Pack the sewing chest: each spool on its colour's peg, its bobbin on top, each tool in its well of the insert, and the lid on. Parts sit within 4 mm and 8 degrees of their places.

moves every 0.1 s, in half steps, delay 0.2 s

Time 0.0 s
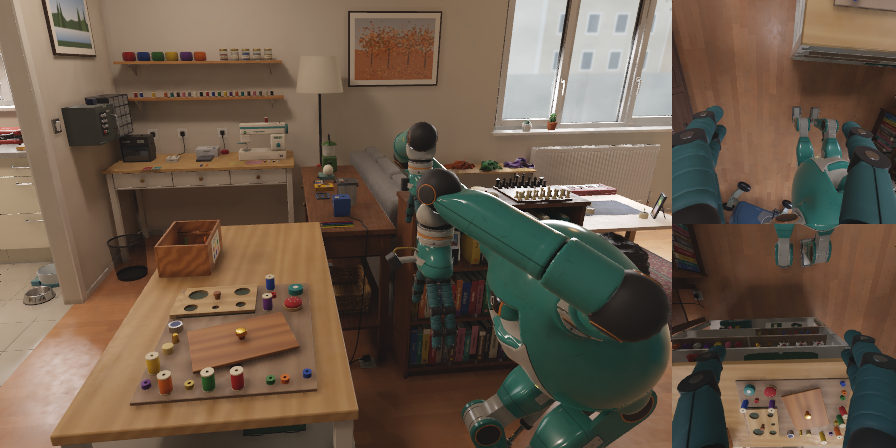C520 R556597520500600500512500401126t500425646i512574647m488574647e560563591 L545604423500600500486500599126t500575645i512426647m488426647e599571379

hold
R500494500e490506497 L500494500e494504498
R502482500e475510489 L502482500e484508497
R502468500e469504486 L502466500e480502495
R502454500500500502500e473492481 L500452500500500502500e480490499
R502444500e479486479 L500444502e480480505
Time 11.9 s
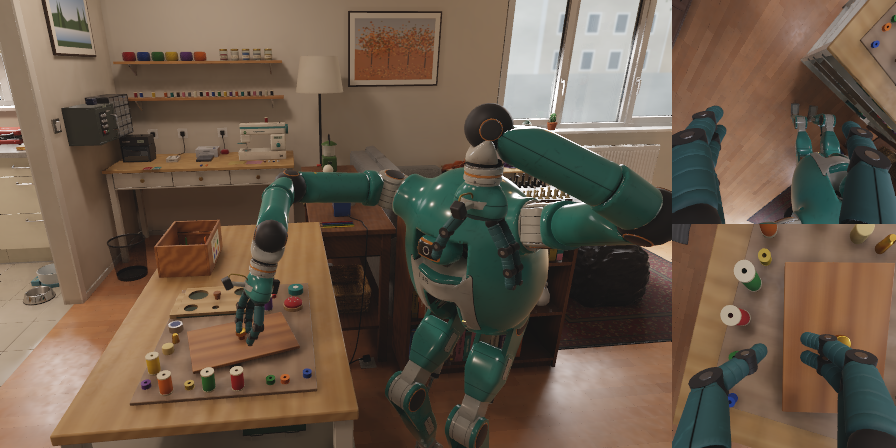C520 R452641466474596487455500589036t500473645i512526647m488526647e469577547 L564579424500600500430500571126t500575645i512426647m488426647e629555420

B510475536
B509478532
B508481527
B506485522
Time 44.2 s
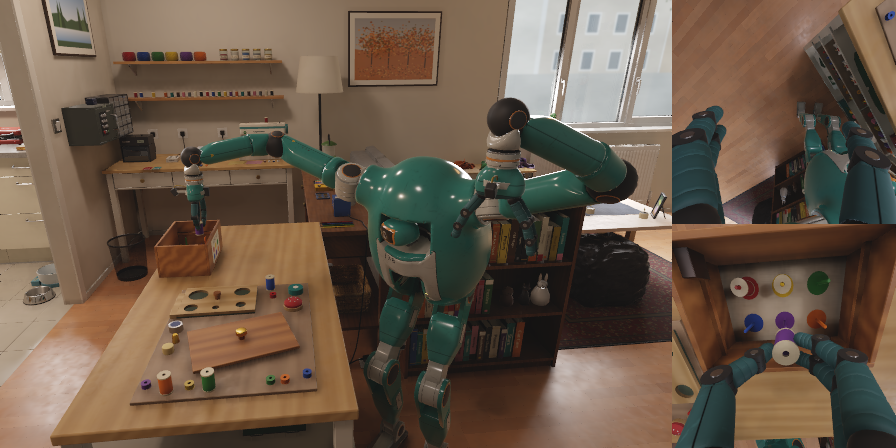C520 R384628614499600501493499600018t500482646i512519647m488517646e450563647 L582579454500600500417500556126t500575645i512426647m488426647e646554473

R500528500
R500522500
R500518500
R500516500
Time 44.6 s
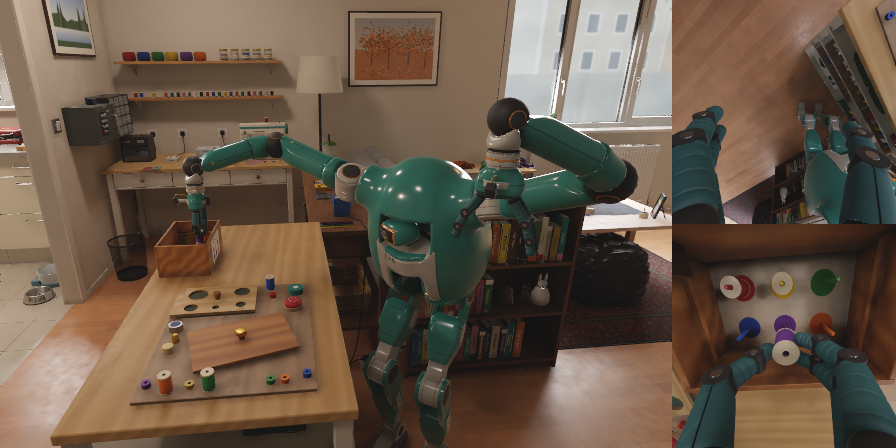C520 R384635614499600501493499600018t500482646i512519647m488517646e450564647 L582579454500600500417500556126t500575645i512426647m488426647e646554473

R500510500
hold
hold
R498516499
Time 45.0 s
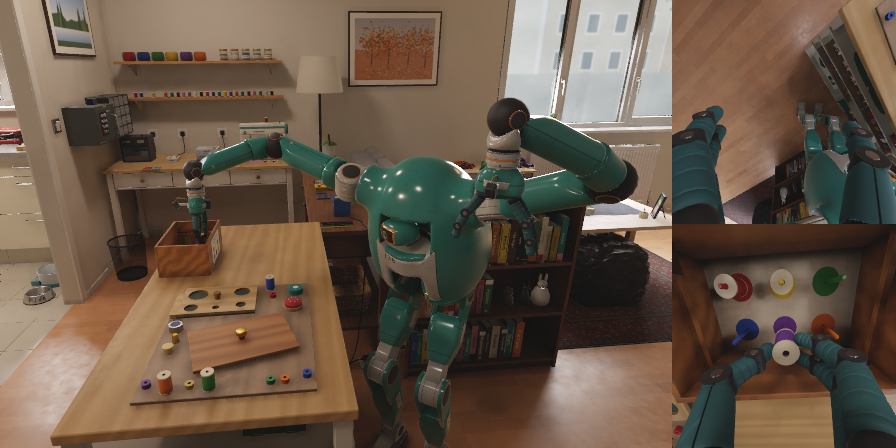C520 R384638614499600501493499600018t500482646i512519647m488517646e450564646 L582579454500600500417500556126t500575645i512426647m488426647e646554473

R498534499
R500544500t500510496i500491497m500494498
R499544502t500508497i500492498m500495499
R497538501
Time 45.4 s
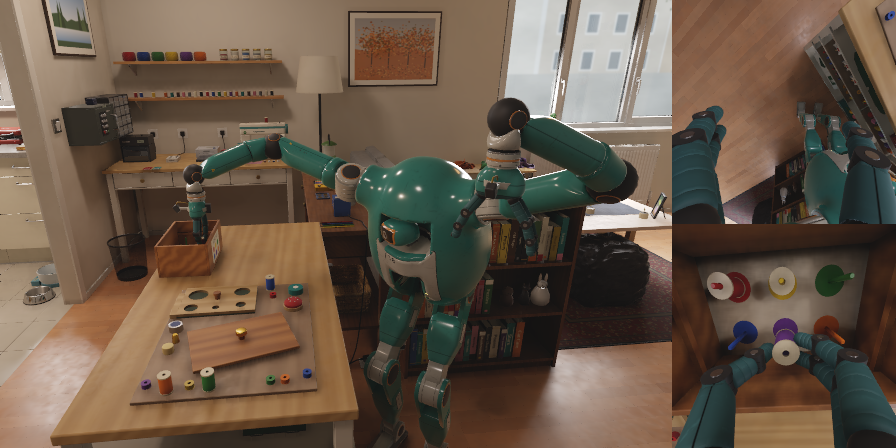C520 R384643614499600501493499600018t500482646i512519647m488517646e449565646 L582579454500600500417500556126t500575645i512426647m488426647e646554473

R497530501i500492497m500494498
R497516501t500510496i500491497m500493498
R497506501t500512496i500490497
Rm500492498
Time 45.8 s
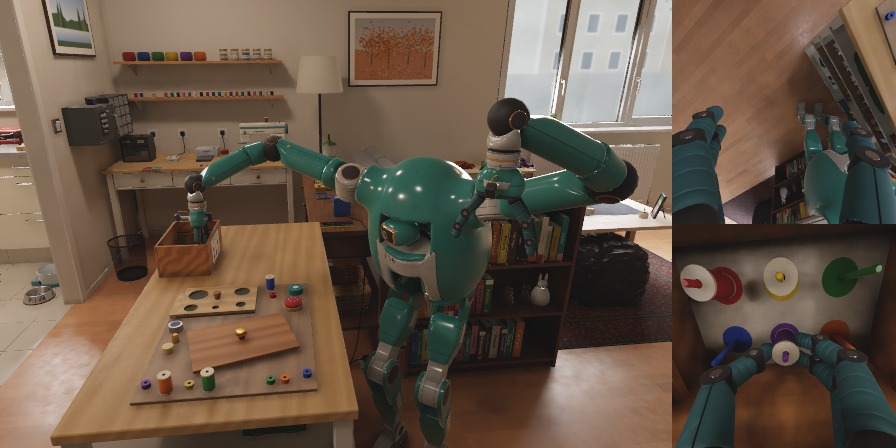C520 R384650614499600501493499600019t500481646i512518647m488517647e447567644 L582579454500600500417500556126t500575645i512426647m488426647e646554473

hold
Rt500509497i500493498m500494498
Rt500503499i500498499m500498499
Rt500499500i500501500m500501500
Rt500498500i500502500m500502500
R498496499t500497500i500503500m500503500
R500476500t500496500i500504500m500505500
R500448500t500493500i500506500m500509500
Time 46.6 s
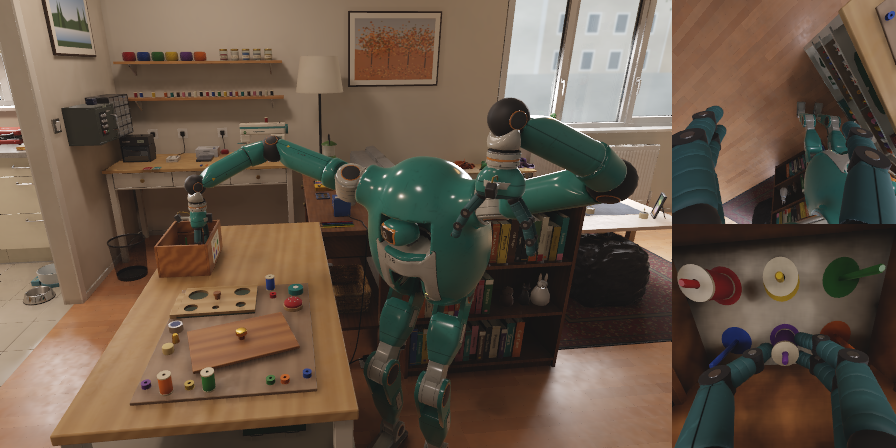C520 R384651614499600501493499600022t500480646i512520647m488518647e447567644 L582579454500600500417500556126t500575645i512426647m488426647e646554473

R502418501m500507500
R502400494501502498500m500504500
R504404463501508496500
R506422425500514494500
